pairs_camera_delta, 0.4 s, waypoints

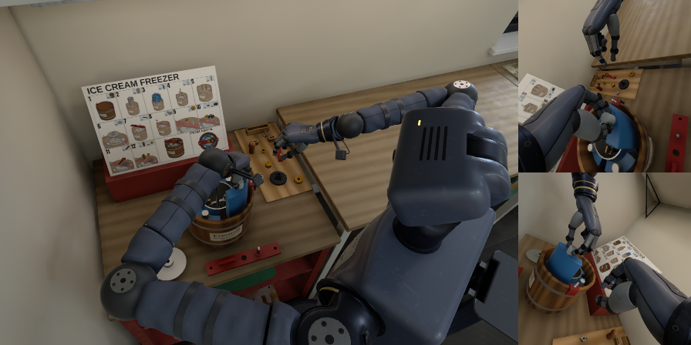R 66 -55 1022, -48 52 71, -87 -35 -33, 6, tips 15 32 125, 15 62 126, 6 44 74, -10 40 66, -22 39 59. L -57 28 967, -5 60 80, -40 72 -57, 14, tips 14 -33 124, 24 -62 125, 6 -61 125, -10 -43 56, -22 -42 51. Base. Camera 1063, 6 -62 -78

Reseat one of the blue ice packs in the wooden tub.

R: position x=+1 y=+0 z=+0 grip=+1 thumb thumb_x=+0 thumb_y=+0 thumb_z=+0 index index_x=+0 index_y=+0 index_z=+0 middle middle_x=+0 middle_y=+0 middle_z=+0 ring ring_x=+0 ring_y=+0 ring_z=+0 little little_x=+0 little_y=+0 little_z=+0 | L: position x=-6 y=+43 z=+54 rotation rx=-0.6 ry=+0.9 rz=+0.7 grip=-13 thumb thumb_x=+1 thumb_y=-15 thumb_z=-5 index index_x=-2 index_y=+7 index_z=-2 middle middle_x=+0 middle_y=+6 middle_z=-2 ring ring_x=+0 ring_y=+0 ring_z=+0 little little_x=+1 little_y=+1 little_z=+0 | base forward=+0 left=+0 turn_left=+0.0
